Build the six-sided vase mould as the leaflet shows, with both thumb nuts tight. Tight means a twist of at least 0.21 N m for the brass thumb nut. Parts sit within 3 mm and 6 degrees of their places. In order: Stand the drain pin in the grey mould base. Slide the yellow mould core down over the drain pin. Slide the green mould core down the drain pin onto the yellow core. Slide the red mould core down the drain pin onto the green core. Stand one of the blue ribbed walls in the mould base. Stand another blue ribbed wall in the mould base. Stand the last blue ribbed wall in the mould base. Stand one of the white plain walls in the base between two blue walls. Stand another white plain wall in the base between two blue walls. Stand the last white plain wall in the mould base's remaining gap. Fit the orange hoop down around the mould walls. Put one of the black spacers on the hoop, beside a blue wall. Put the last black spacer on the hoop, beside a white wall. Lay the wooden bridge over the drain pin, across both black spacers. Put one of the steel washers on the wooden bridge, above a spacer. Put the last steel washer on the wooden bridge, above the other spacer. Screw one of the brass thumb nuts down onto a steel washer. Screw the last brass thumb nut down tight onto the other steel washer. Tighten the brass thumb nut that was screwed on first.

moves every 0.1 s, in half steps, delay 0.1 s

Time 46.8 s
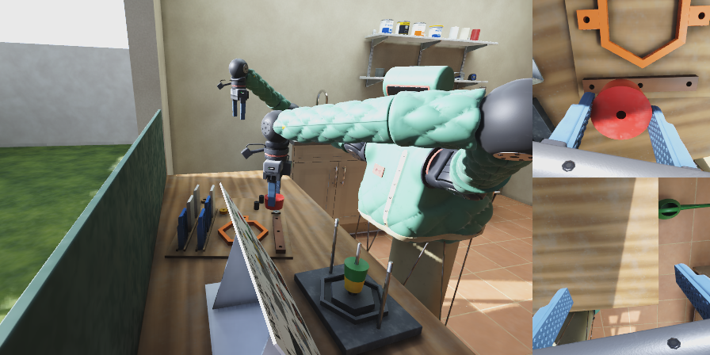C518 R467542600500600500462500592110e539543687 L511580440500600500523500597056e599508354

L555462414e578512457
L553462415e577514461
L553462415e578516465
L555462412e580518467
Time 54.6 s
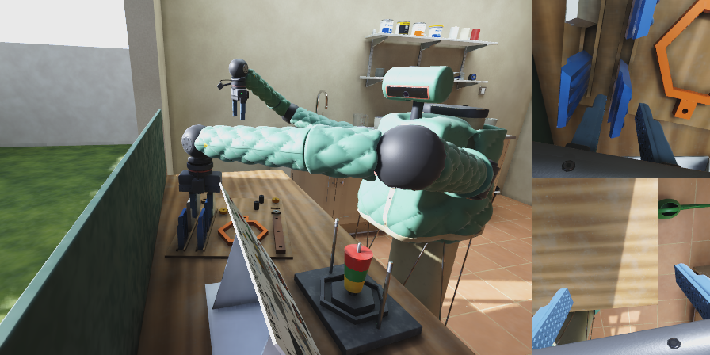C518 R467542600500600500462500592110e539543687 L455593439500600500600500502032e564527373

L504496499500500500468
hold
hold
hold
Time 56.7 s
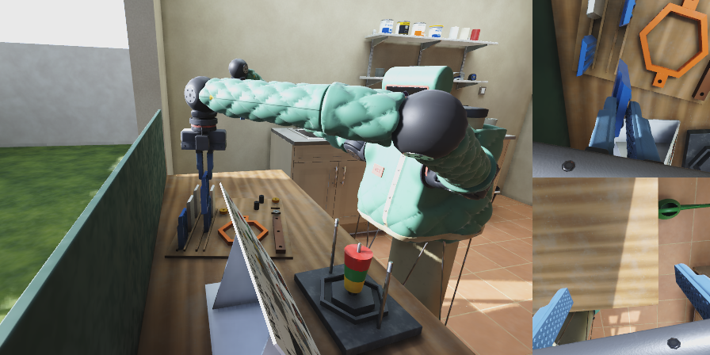C518 R467542600500600500462500592110e539543687 L462559434500600500600501510012e575510370

L574442446500478500500e555480465
L574444446500478500500e557482467
L573444448500478498500e556486469
L572444446500480498500e556488471
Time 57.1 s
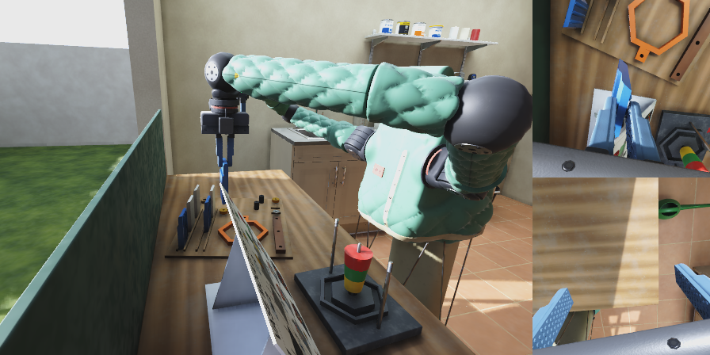C518 R467542600500600500462500592110e539543687 L478547422499600500597501526012e591506360

L562452454500482500500e547488478
L553464461500484500500e538494482
L540478471500490500500e522500488
L531492479500492500500e515504490
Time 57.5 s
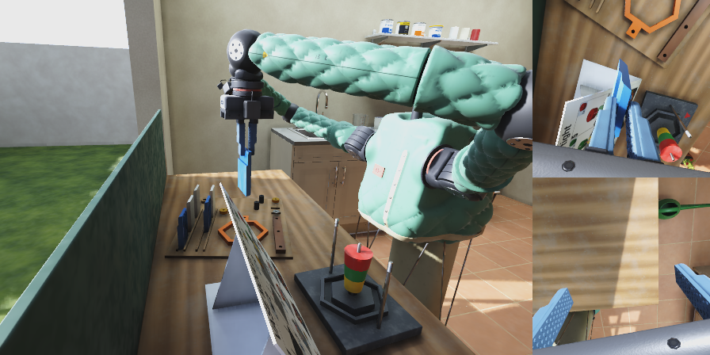C518 R467542600500600500462500592110e539543687 L491538412499600500592501539012e603503355

L538504474500490498500e524510484
L553508461500486500500e540514473
L570514446500482500500e559522464
L584516440500480500500e571526460
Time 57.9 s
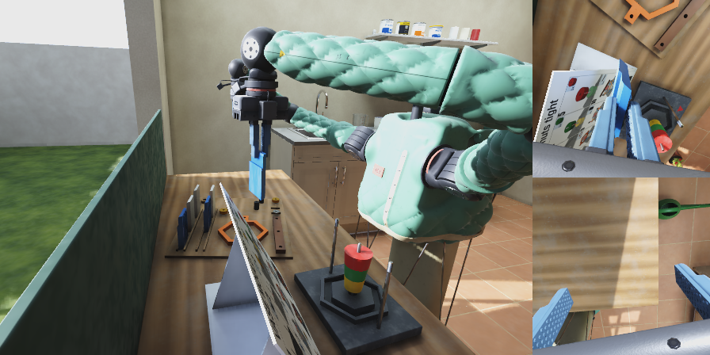C518 R466542600500600500462500592110e538543687 L501540404499600499588501548012e614506348

L585520438500480500500e573530462
L585518438500478500500e576530466
L582518440500478498500e574530470
L583520438500478498500e576534472
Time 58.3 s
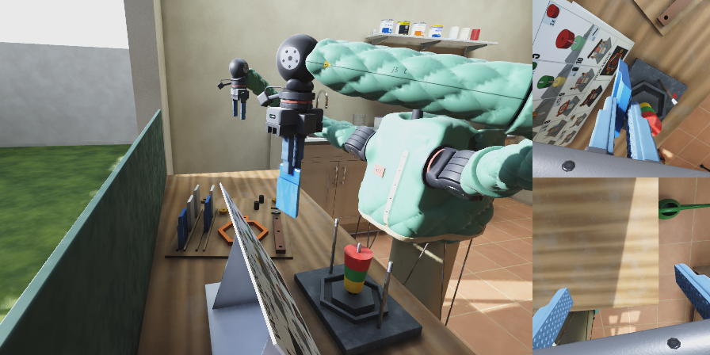C518 R467542600500600500462500592110e539543687 L520545390499600499579501562012e634513340

L583520438500480500500e577540474
L583520438500480500500e579544475
L575528448502482500500e568542481
L560536458500484500500e554538485
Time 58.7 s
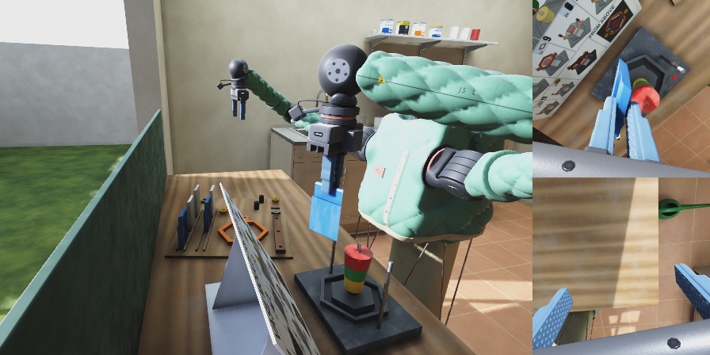C518 R467542600500600500462500592110e539543687 L535549379499600499570501572012e653522334

L536542472e531534489
L516538487e509522494
L506524497e498508498
hold
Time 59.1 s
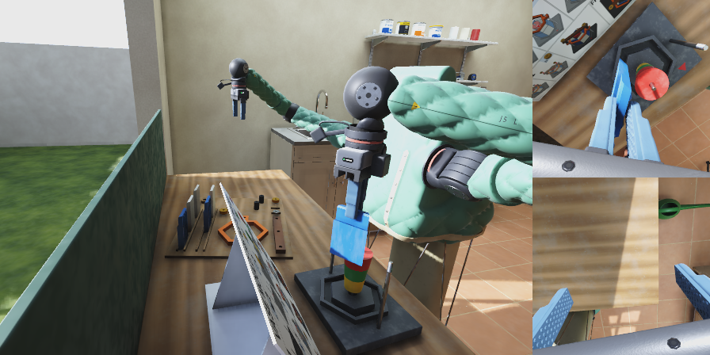C518 R467542600500600500462500592110e538543687 L541558373500600499566501575012e659527332

hold
hold
L504518499
L504542499502498500500
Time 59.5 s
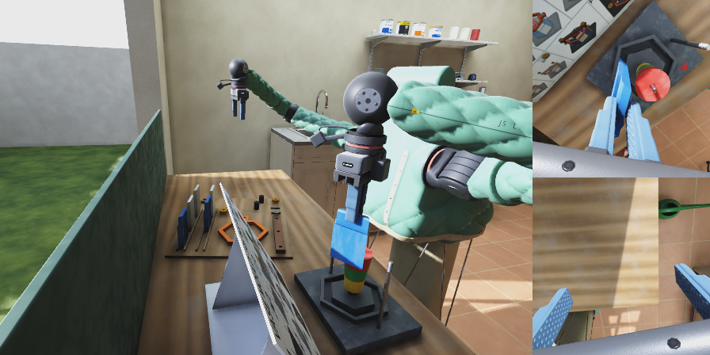C518 R467542600500600500462500592110e539543687 L541559374499600499566501575012e659528332

L502564502
L504574501
L504572501e499522494
L504562501e497514496
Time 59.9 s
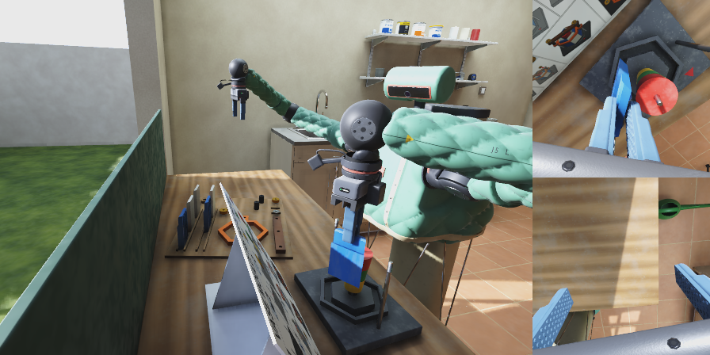C518 R467542600500600500462500592110e539543687 L542576374500600500565500576012e660534331

L504548501e492508499
L504538501e493512497
L504526499e490506500
L502518500e490502500
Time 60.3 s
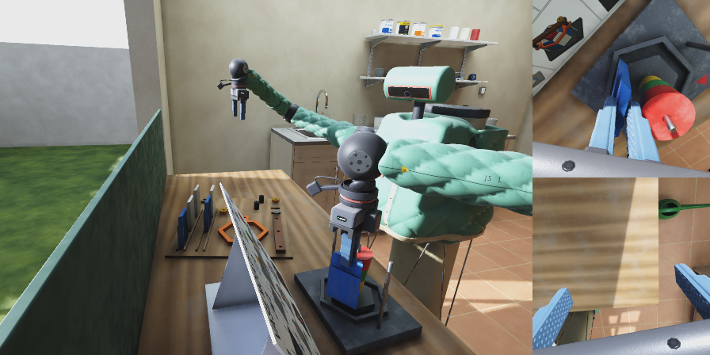C518 R467542600500600500462500592110e539543687 L542586374500600500565500576012e661536330

L502516500e488504500
L502518500e491508497
L504510499
hold
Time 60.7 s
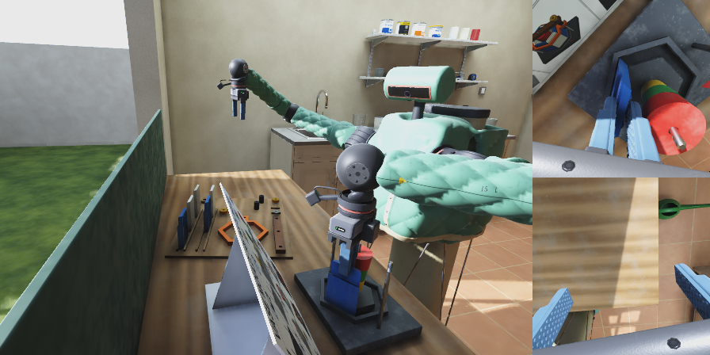C518 R467542600500600500462500592110e539543687 L542589374500600500565500576012e661537330

L502498500
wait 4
L502500500
hold
hold
L502500500500500500514
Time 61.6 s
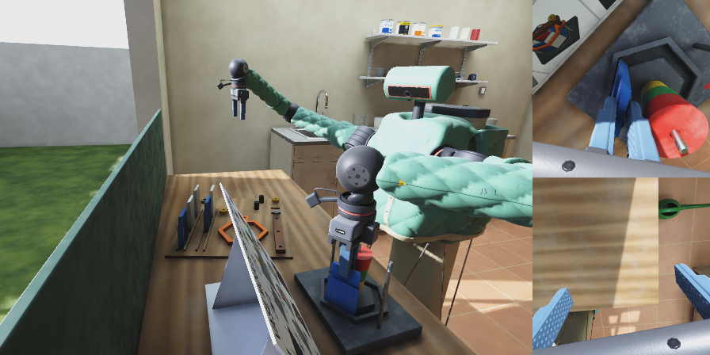C518 R467542600500600500462500592110e539543687 L542589374500600500565500576012e661537330

L502500500500500500505
hold
hold
hold
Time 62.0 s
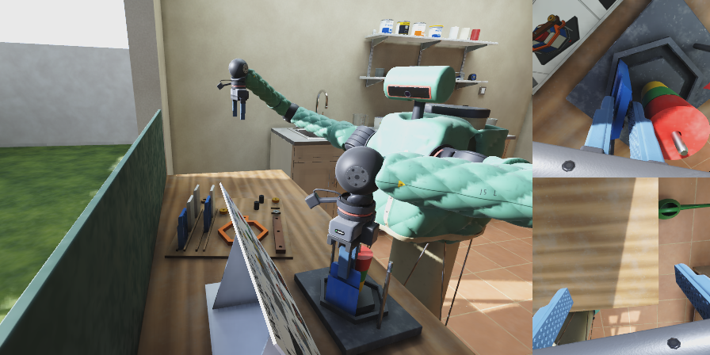C518 R467542600500600500462500592110e539543687 L542590374500600500565500576017e660537330

hold
L502486500
L502466500
L502442500
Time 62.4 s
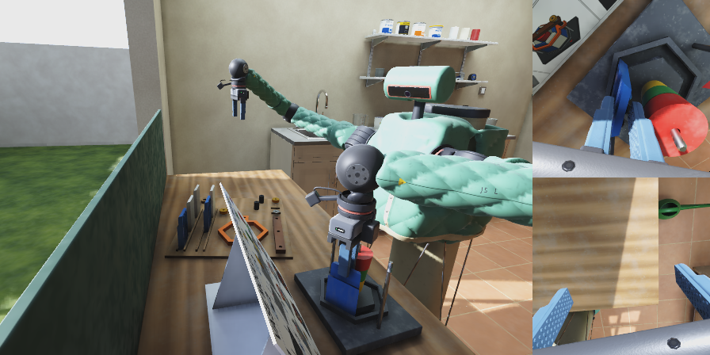C518 R467542600500600500462500592110e539543687 L542586374500600500565500576017e660537330

L500420502e485470506
L485416510500504500500e467460509
L464432526500508500500e443456511
L443448537500512498515
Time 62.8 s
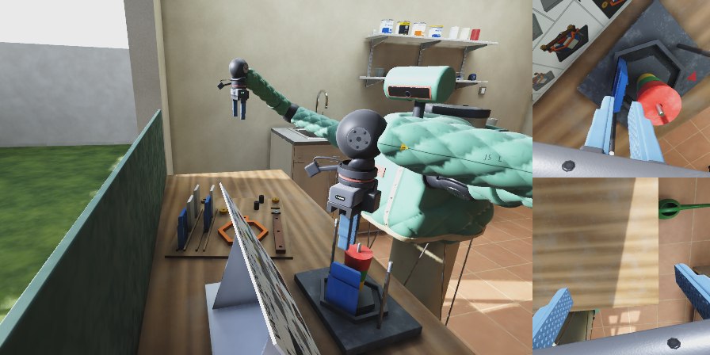C518 R467542600500600500462500592110e539543687 L538570377500600500567500574017e655529332

L428460546500516500500
L421464551500518500500
L421464551500520500500e399456528
L421462553500520502500e402458532
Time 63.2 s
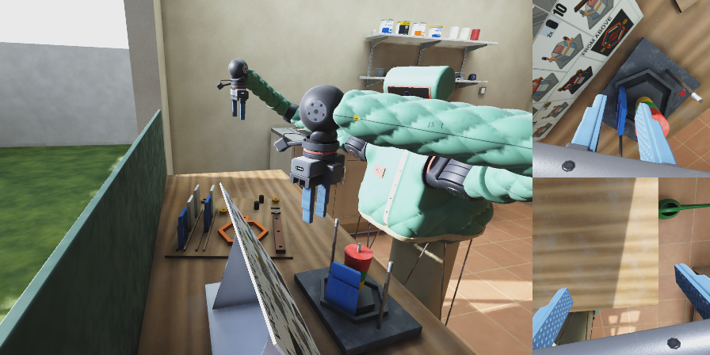C518 R466542600500600500462500592110e538543687 L520562388501600500577499564032e635520337

L421462551500518502500e404466533
L421464551500518502500e401470538
L419464551500520500500e400470544
L421464551500518500500e402474546
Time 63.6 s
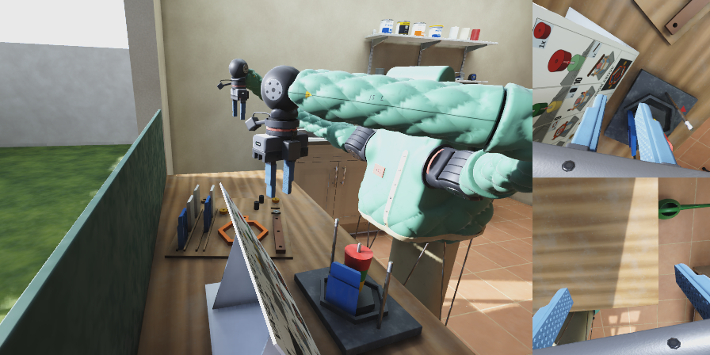C518 R467542600500600500462500592110e539543687 L502555400501600500585499552032e616512345

L423466549500518502500e408480547
L432470545500516502500e416484546
L451480534500512502500e433492537
L463488524500510502500
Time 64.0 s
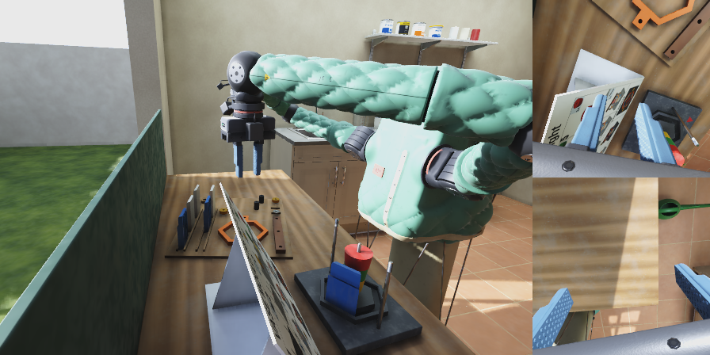C518 R466542600500600500462500592110e539543687 L487549410501600500591499542032e600507354

L472496517500508502500
L469512519500508502500
L456528529500510500500
L443544537500514500500e427518538
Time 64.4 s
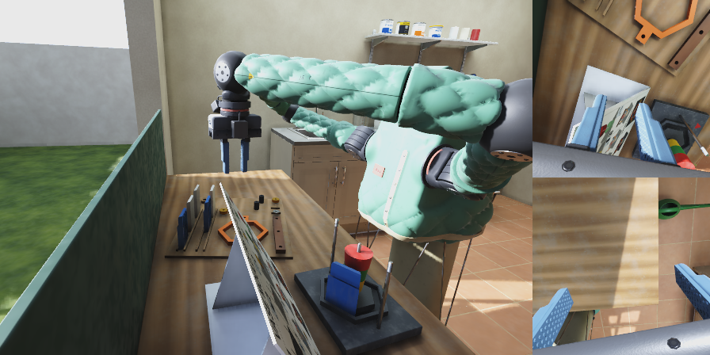C518 R467542600500600500462500592110e539543687 L479551415500600500594500535032e591509358

L432554543500518500500e420526543
L432554543500518502500e418530545
L432558545500518502500e420534547
L432556545500518502500e417536554
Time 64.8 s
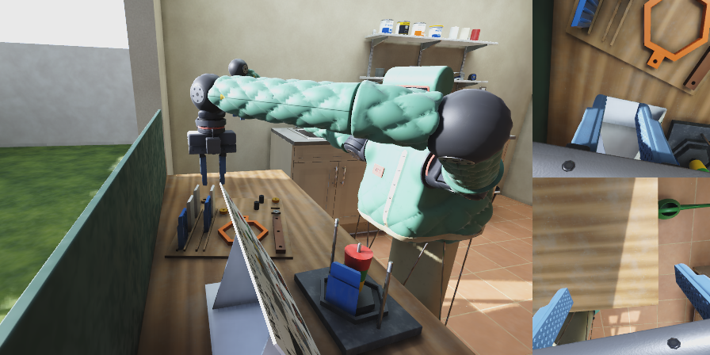C518 R466542600500600500462500592110e539543687 L463564425501600500597499522032e576513367

L432556543500518502500e418540556
L432556543500520502500e418540560
L434554541500518502500
L447544535498514502500
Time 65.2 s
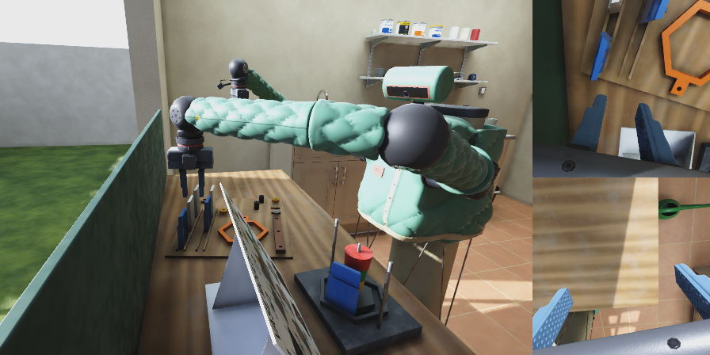C518 R467542600500600500462500592110e539543687 L447577435501600500600499508032e562521378

L464530526498510502500
L480514513500506502500
L494504503
hold
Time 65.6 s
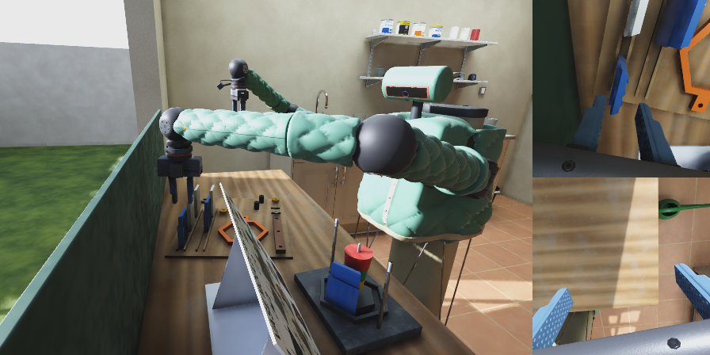C518 R467542600500600500462500592110e539543687 L441582439500600500600500503032e556524383

hold
hold
L502498500
L502500500
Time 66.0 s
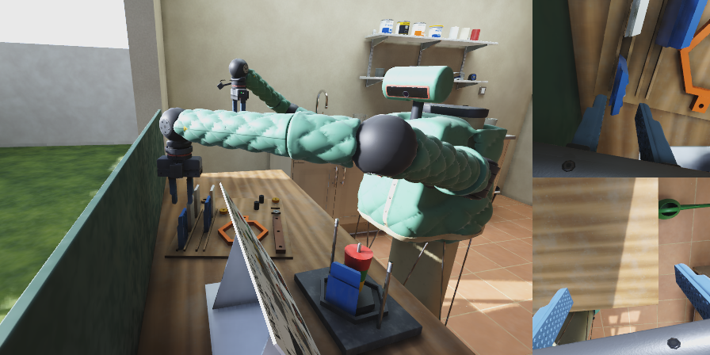C518 R467542600500600500462500592110e539543687 L441582439500600500600500503032e556524383

L502514500500502500500
L502530500
L502536498e483524511
L502534498e483522511
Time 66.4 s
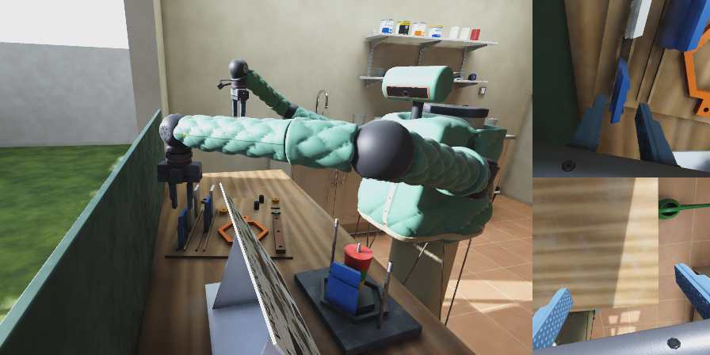C518 R467542600500600500462500592110e539543687 L441588439500600500600500502032e556527383

L504526499e483522511
L504518499
L504506499
hold
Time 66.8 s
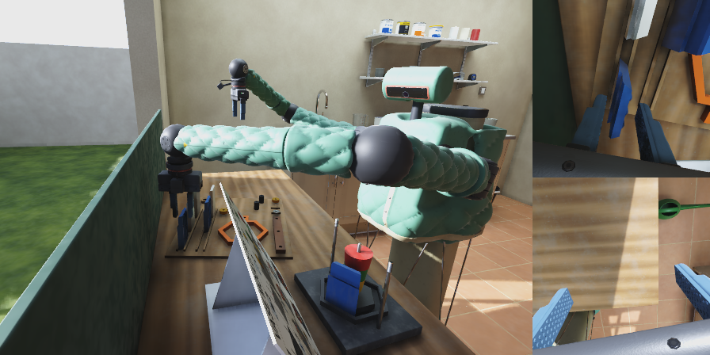C518 R467542600500600500462500592110e539543687 L441593439500600500600500502032e555529382

hold
L502496498500500500468
hold
hold
L504498499
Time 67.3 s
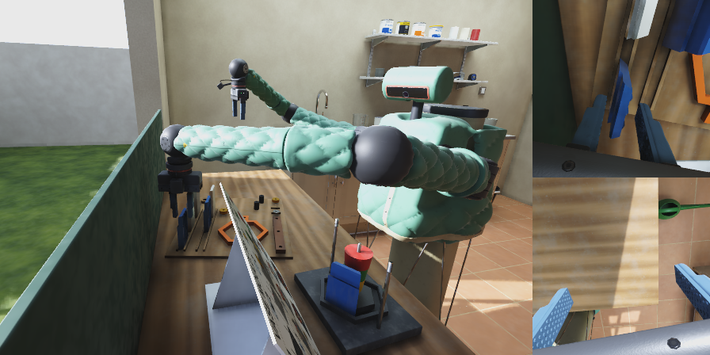C518 R467542600500600500462500592110e539543687 L441593439500600500600500502020e555529382

hold
hold
L502494500
L502482500
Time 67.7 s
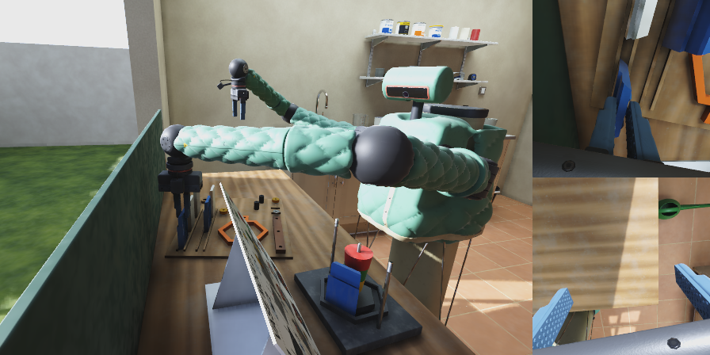C518 R467542600500600500462500592110e539543687 L441593439500600500600500502012e555529382

L504466499
L504454499
L504456499
L504474499e488494516
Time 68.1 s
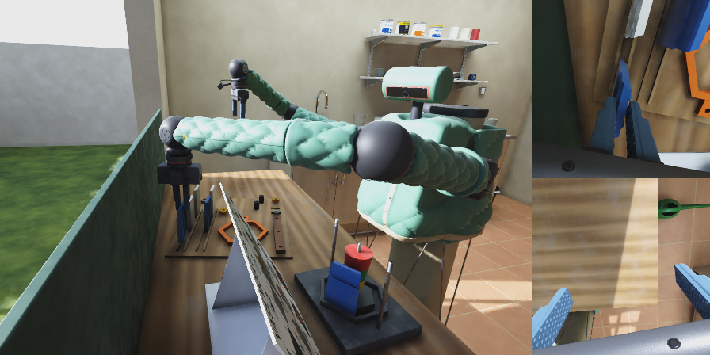C518 R467542600500600500462500592110e539543687 L441585439500600500600500502012e556526383

L502490500
L502496500
hold
hold
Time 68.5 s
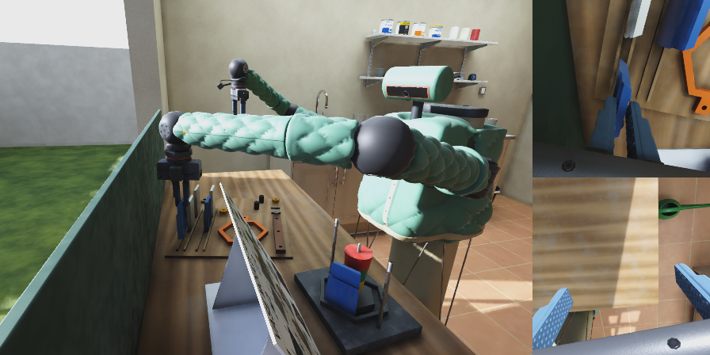C518 R467542600500600500462500592110e539543687 L441584439500600500600500502012e556525383

hold
L504494499
L506494499
hold
hold
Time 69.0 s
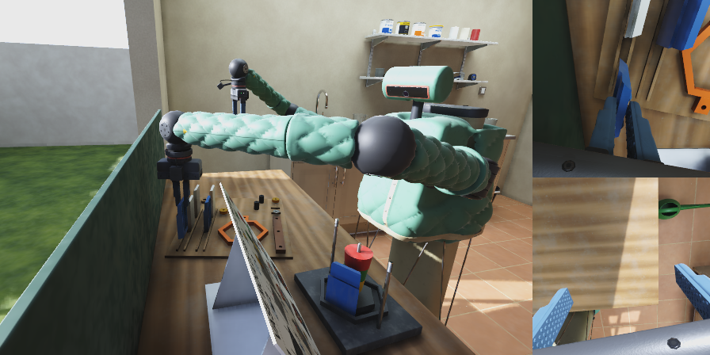C518 R467542600500600500462500592110e539543687 L442584439500600500600500502012e556524383

L502496498
hold
L514490496500504500500
L531482489500510500500
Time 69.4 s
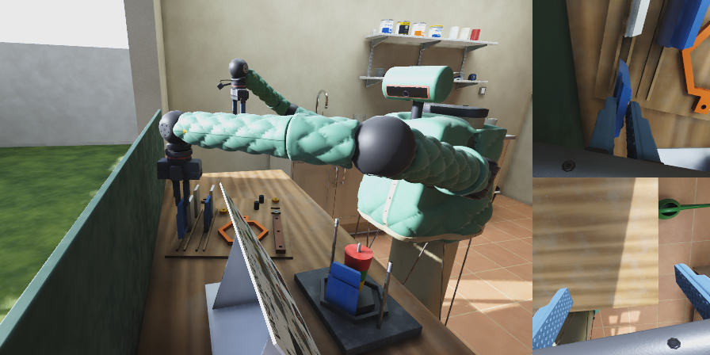C518 R466542600500600500462500592110e539543687 L442583439500600500600500501012e557524382

L551470478500516500500
L570460471500524500500
L582454467500528500500e548486456
L586450466502530500500e554484455
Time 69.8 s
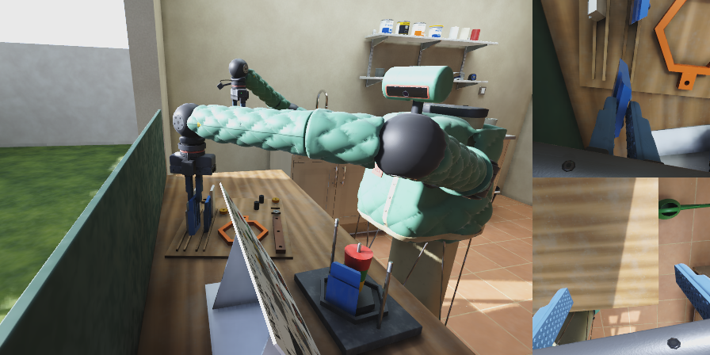C518 R467542600500600500462500592110e539543687 L458575432500600499598500482012e568521372

L586450466502530500500e556488455
L586450466500530500500e556492457
L587450464500532498500e558494458
L587452464500532498500e558496460
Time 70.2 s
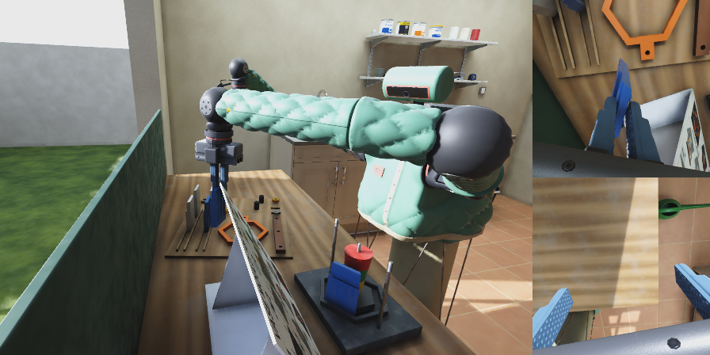C518 R467542600500600500462500592110e539543687 L474566425500600500593500462012e583517360

L589450464500532500500e561494462
L590454465500530500500
L591456463500530498500
L591462463502532498500
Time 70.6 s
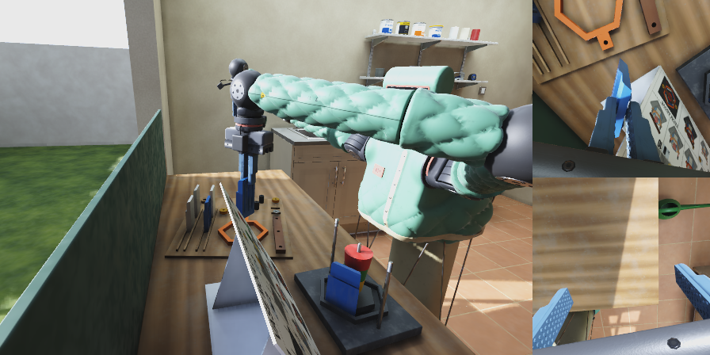C518 R467542600500600500462500592110e539543687 L494556417499600499581500441012e600517350

L591468463502532498500e567510465
L595472461500532500500e574510466
L595474463500530500500e574514468
L597476462500530498500e574518470
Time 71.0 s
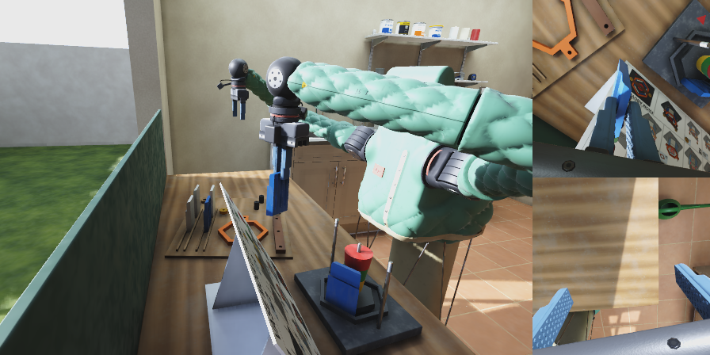C518 R467542600500600500462500592110e539543687 L514551409499600500565500424012e618519341

L597476460500532498500e575520472
L597478460500532500500e577526474
L593488463502532500500e575530476
L591498463502532498500e575534478
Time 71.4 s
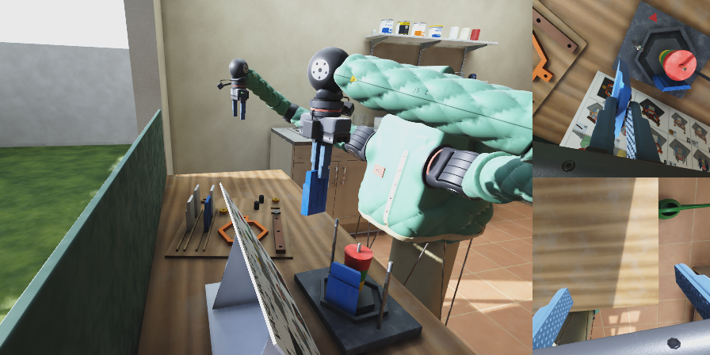C518 R467542600500600500462500592110e539543687 L537547400499600500542500409012e638524335

L574514470500524498500e560530484
L549538478500514500500
L524550488500506500500
L512546496
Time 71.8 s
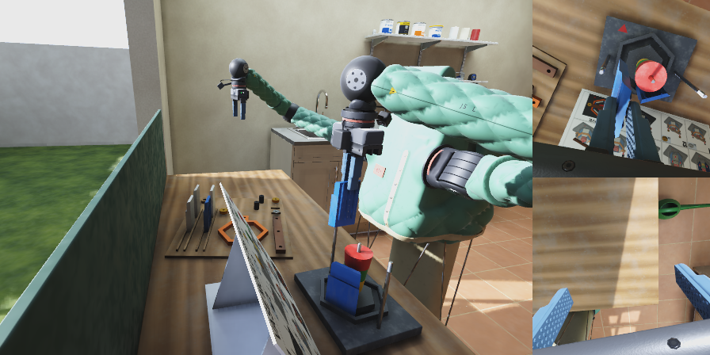C518 R467542600500600500462500592110e539543687 L545556396500600500533500406012e649531332

L506530499
L504512499
hold
L502496500
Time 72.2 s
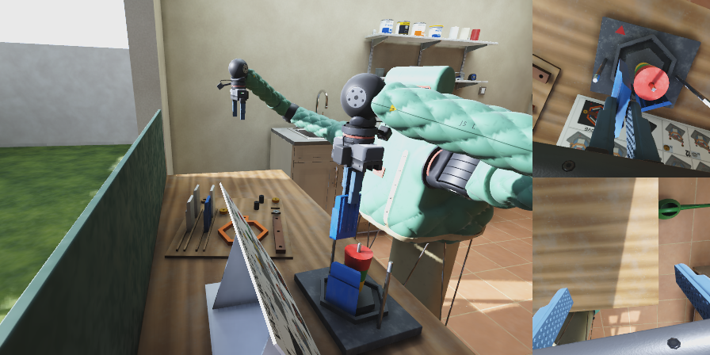C518 R467542600500600500462500592110e539543687 L546559396500600500533500406012e650533331

L502496500
hold
hold
L502500498
hold
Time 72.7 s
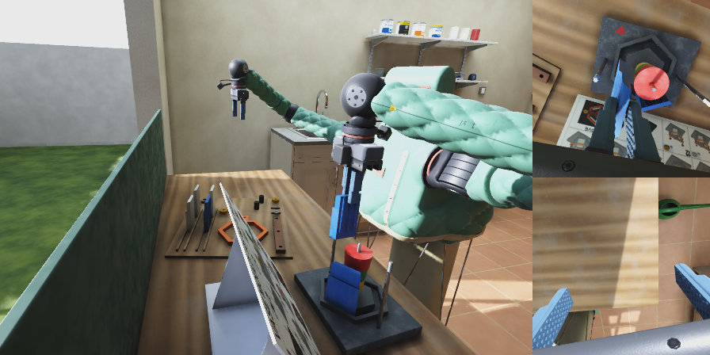C518 R467542600500600500462500592110e539543687 L545559396500600500533500406012e650533331

hold
hold
L504518499
L504542499e500510498
L504562497
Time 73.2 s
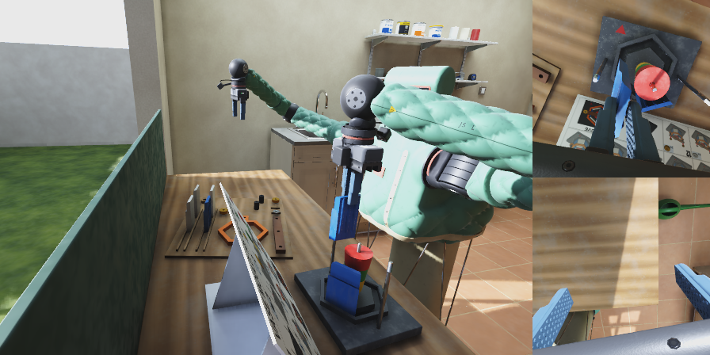C518 R467542600500600500462500592110e539543687 L545562396500600500533500406012e651535331

L506572497500502500500
L505574495
L504564497
L504550499
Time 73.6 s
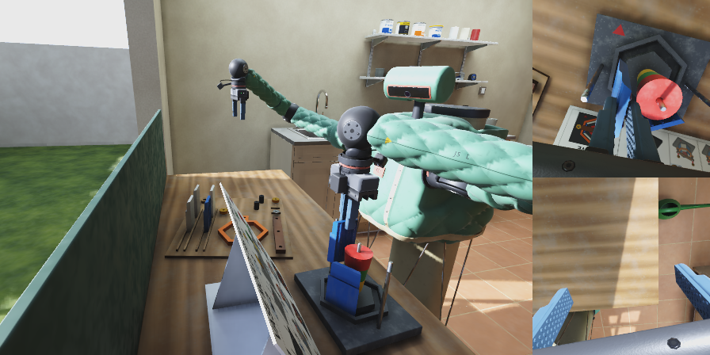C518 R467542600500600500462500592110e539543687 L546578395500600500532500405012e652541329

L504538499e498510498
L504526499
L502518500
L502518498
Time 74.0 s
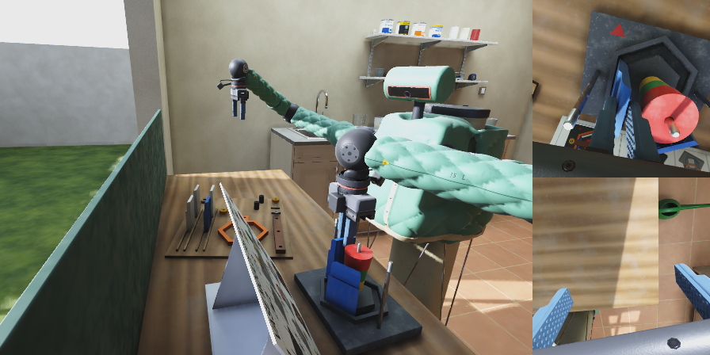C518 R467542600500600500462500592110e539543687 L546586395500600500532500405012e653543329

L502520498
L504510499
L504500499
hold
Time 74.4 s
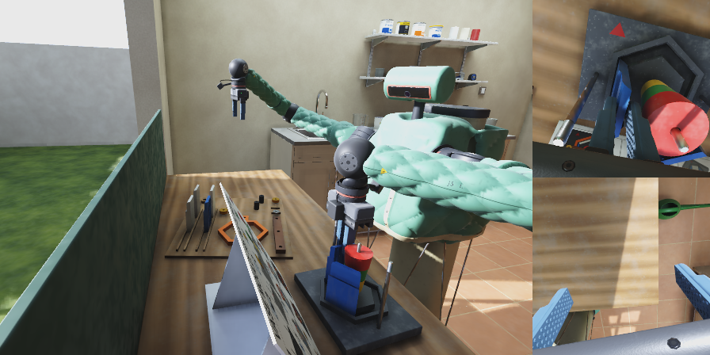C518 R467542600500600500462500592110e539543687 L546589395500600500532500405012e653544329

hold
L502498500500500500515
L502498500500500500505
hold
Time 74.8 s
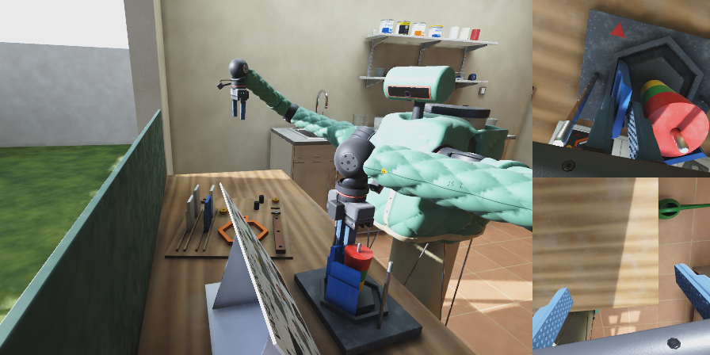C518 R467542600500600500462500592110e539543687 L546589395500600500532500405026e653544329

hold
hold
hold
L502486498
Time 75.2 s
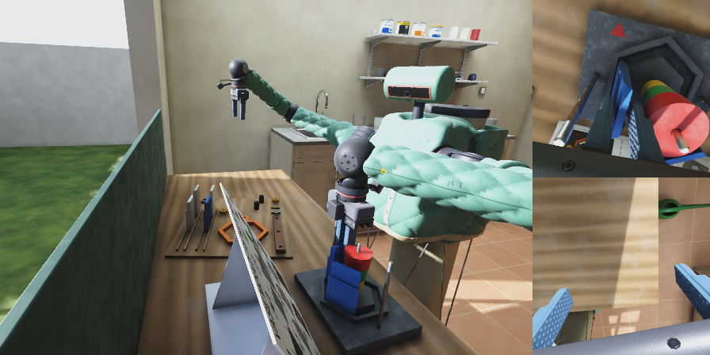C518 R467542600500600500462500592110e539543687 L546589395500600500532500405017e653544329

L502466498
L504440499
L504416501e489466506
L498410502
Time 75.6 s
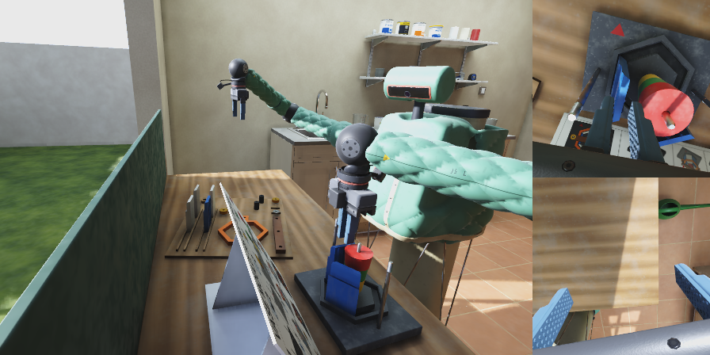C518 R467542600500600500462500592110e539543687 L546575395500600500532500405017e653540330

L491418507500498500500
L475440520500490500515
L451464536502480500500
L433486549500472500500e408464519
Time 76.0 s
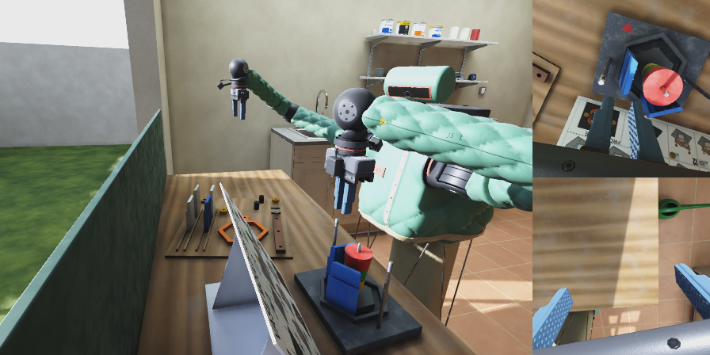C518 R467542600500600500462500592110e539543687 L540564400500600500540500408025e643533332

L424496557500468500500e397462527
L421500563500466500500e394464531
L421506563500466500500e396474533
L421512561500466502500e398482534
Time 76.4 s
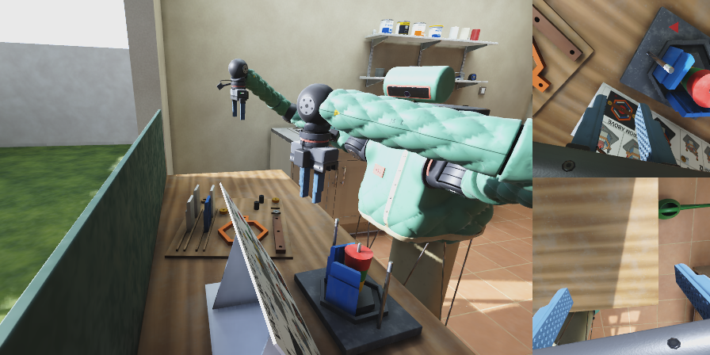C518 R466542600500600500462500592110e538543687 L522565413501600500562499421032e622525338

L420516557500468502500e399486538
L422514557500468502500e402484544
L423514561500468502500e402484548
L423514561500468502500e403488552
